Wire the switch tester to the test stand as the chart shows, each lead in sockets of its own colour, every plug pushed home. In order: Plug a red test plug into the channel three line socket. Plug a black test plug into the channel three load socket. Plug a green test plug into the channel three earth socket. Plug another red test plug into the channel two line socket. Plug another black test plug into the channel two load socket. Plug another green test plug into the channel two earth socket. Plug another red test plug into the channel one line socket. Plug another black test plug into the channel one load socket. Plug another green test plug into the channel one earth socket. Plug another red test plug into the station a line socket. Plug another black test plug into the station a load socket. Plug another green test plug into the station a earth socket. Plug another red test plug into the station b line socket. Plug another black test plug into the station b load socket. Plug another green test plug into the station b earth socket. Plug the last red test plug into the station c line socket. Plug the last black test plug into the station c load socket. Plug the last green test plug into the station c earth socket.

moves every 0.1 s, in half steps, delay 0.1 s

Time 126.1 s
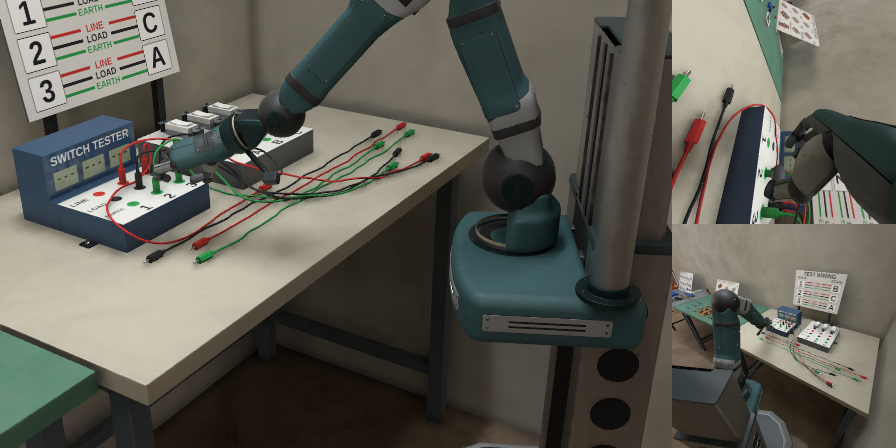C526 R434641592461577550410478463019t517523606i517571607m506544574e544545566

R514504489468518492500
R514506489468518492500
R512508489470520492500
R513508491470520492500
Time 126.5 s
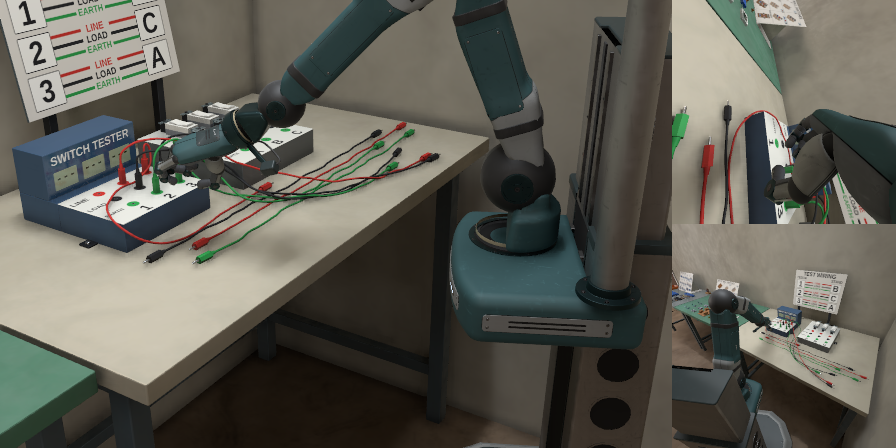C526 R437643589471589535405476482019t517523606i517571607m506544574e546545565

R515508491470522492500
R515510491470522494500
R513512491472522493500
R513516491472524491500
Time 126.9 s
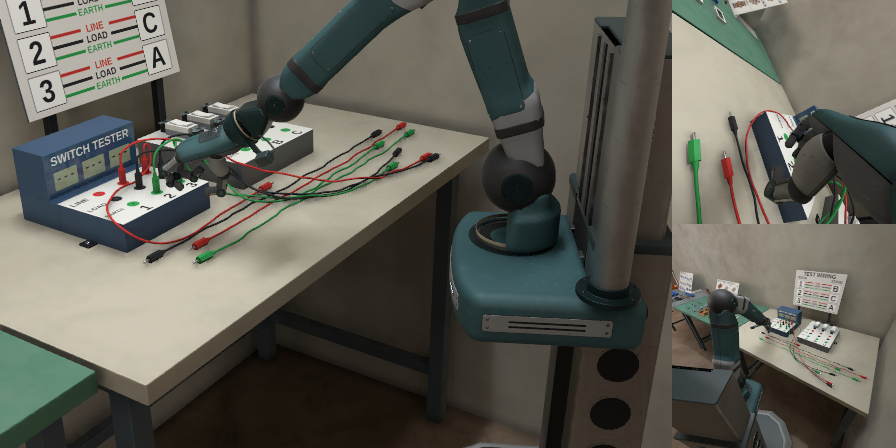C526 R440645586480597517402479504019t517523606i517571607m506544574e546545565

R513516493472524491500
R513518493474524493500
R513520493474524493500
R513526493474526491500
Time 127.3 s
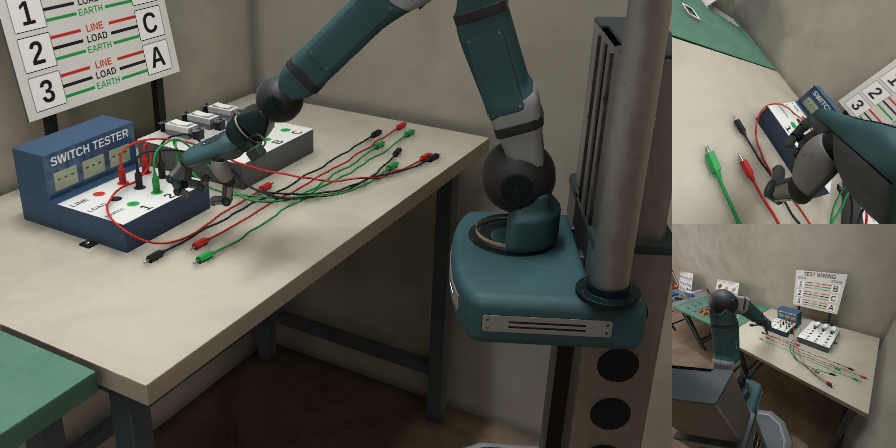C526 R444649584488599500404488525019t517523606i517571607m506544574e545545566

R513532493476526491500
R511546494478524492500
R509552496482520493500
R506536499489512496500
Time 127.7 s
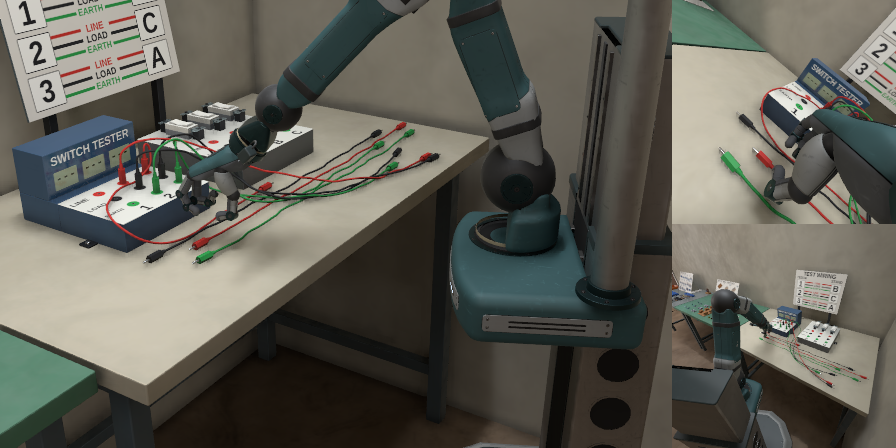C526 R446658582492598484410500544019t517523606i517571607m506544574e540547567

hold
R502500500
hold
R496502501t501505500i501496501
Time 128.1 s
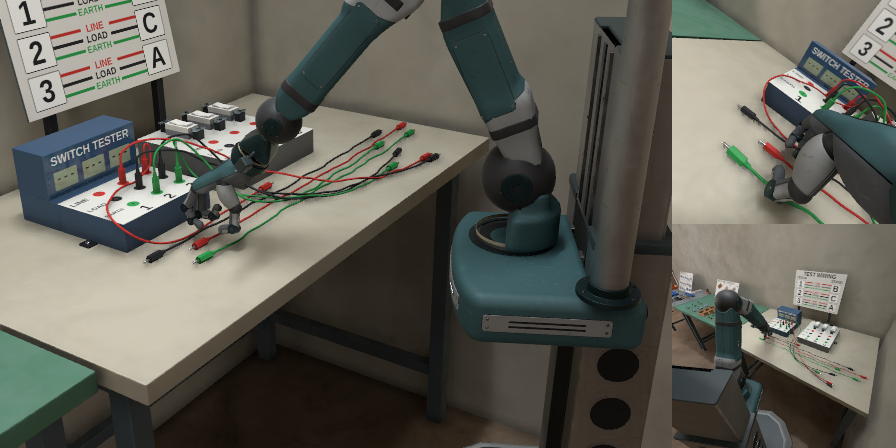C526 R447661581493598481412503547019t517523606i517571607m506544574e539547567

R484516499500498500500
R471530500502496500500i501495500
R477534498i500495500
R494530499t500501500i500495500
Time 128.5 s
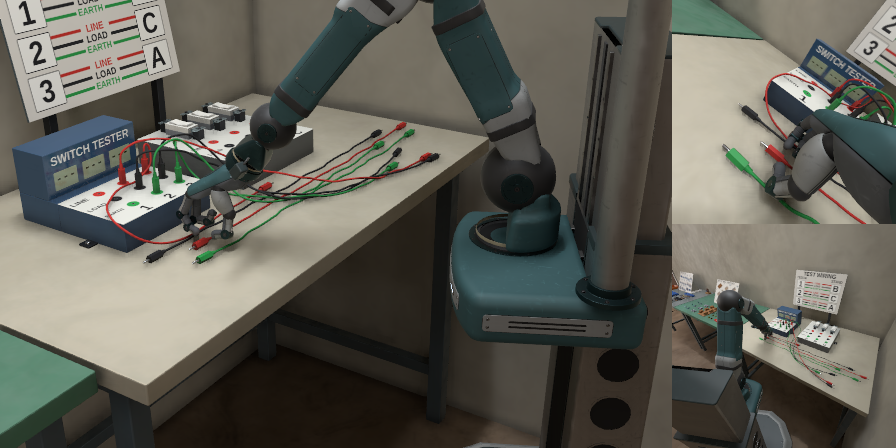C526 R443665581494598482411503546012t518528606i518567608m506544574e533550568

R500516500t500501500i500495500
Rt500502500i501495500
Rt500503500
Rt500504500i501495500
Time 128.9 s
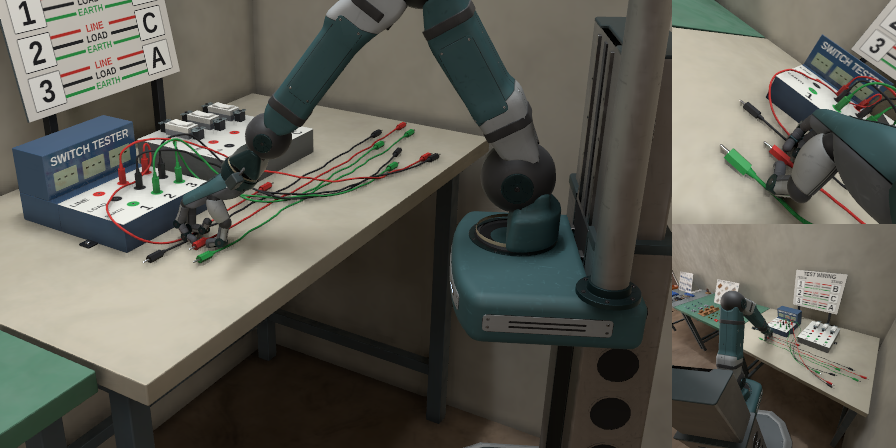C526 R442667581493598482411502545008t518529606i518562608m506544574e532551569

Rt500504500i500495500
hold
Rt500499500i499500500
Rt501504498i501496498m500500499
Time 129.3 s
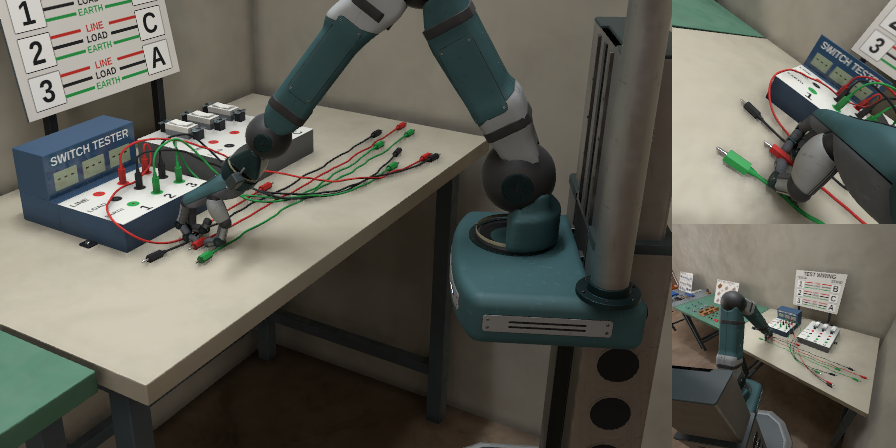C526 R442667581492598482411502546004t518533607i518559608m506544574e532551569

Rt501509496i502491496m500500497
Rt501512494i502488494
Rt501511494i502488494m500500497
Rt501511494m500500497
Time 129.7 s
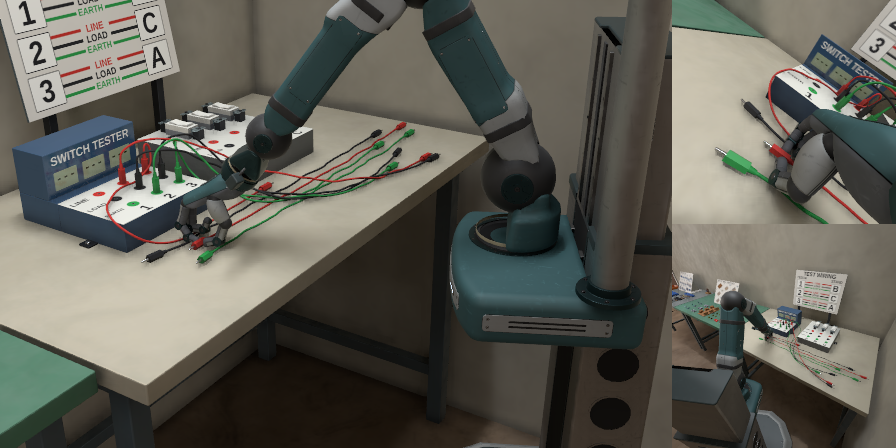C526 R442667581492598482411502546001t518534605i519557607m506544571e532551569

R502490500t501508496i502491496m500500497
R500456500502498500500t500506498i501493498m500500497
R490424502507492503500t500504499i501494498
R481408508513486504500t500505498
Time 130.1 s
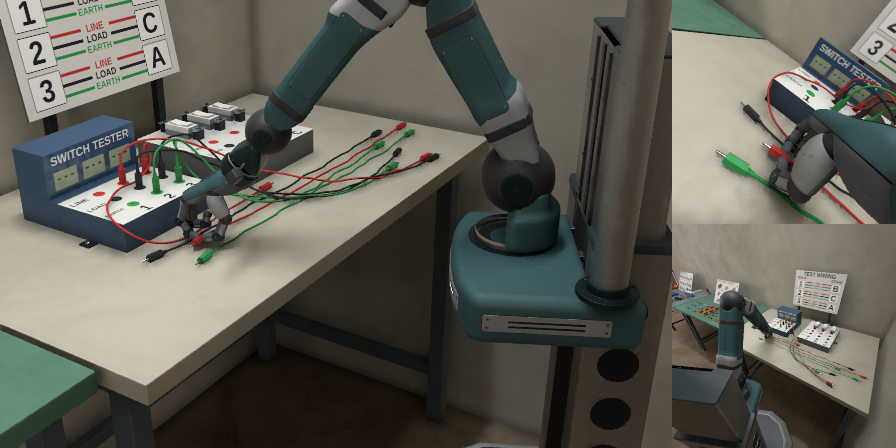C526 R442661582493598483410501544000t518535606i519557608m507544568e537548567

R474410511517480505500t500506497i501493496
R468422514522476508500t500508497i501492496
R466438515524476509500
R466450515524476508500t501509496i502491495
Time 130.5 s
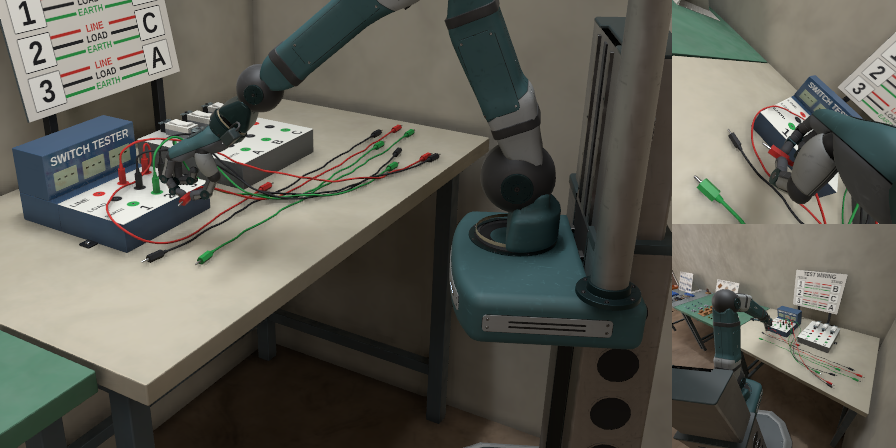C526 R436642585489599496405491529000t518535606i518557608m507544567e543546566

R466460515526476507500t501510495i502490494
R466466515526478509500t501509496i502490495m500501498
R466472515526478509500t501510495i502489494m500500497
R468476514526478507500m500500497
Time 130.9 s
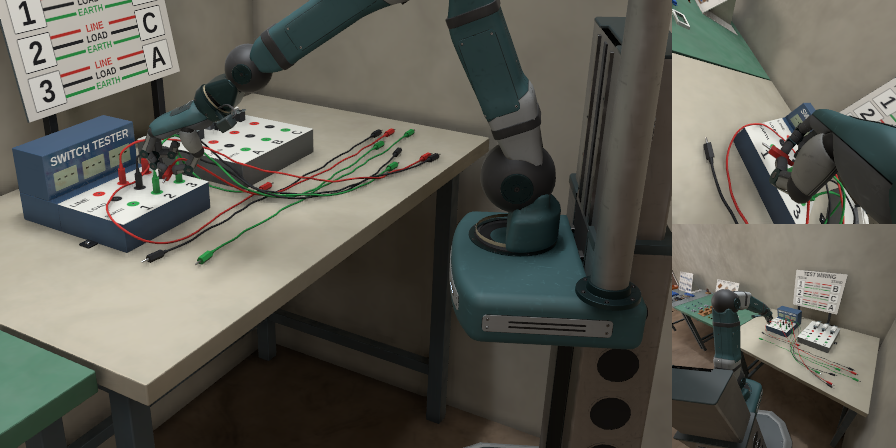C526 R428634589483598513402482509000t518535606i518557609m507544566e542546567

R468480514528480507500m500501497
R466482515528480509500i502490494
R467486517528480509500
R469490516530480508500t501512494i502488492
